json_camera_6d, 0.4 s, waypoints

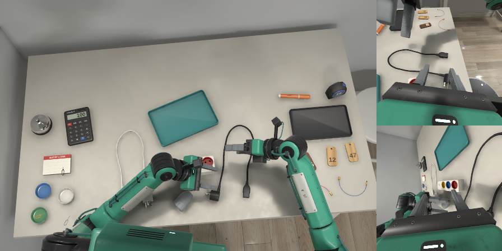R 155 80 1506, -80 5 60, 60 18 78, 62. L 87 181 1541, 79 24 56, -11 96 -25, 51. Camera 1613, -6 -38 -92
{"right": {"position": [0.155, 0.080, 1.506], "rotation": [0.072, -0.983, 0.170, 0.596, 0.179, 0.783], "gripper": 0.062}, "left": {"position": [0.087, 0.181, 1.541], "rotation": [0.598, -0.138, -0.790, -0.112, 0.961, -0.253], "gripper": 0.051}}

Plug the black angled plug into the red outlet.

{"right": {"position": [0.155, 0.080, 1.506], "rotation": [0.071, -0.983, 0.169, 0.598, 0.178, 0.782], "gripper": 0.062}, "left": {"position": [0.064, 0.230, 1.585], "rotation": [0.821, -0.060, -0.568, -0.191, 0.908, -0.372], "gripper": 0.070}}
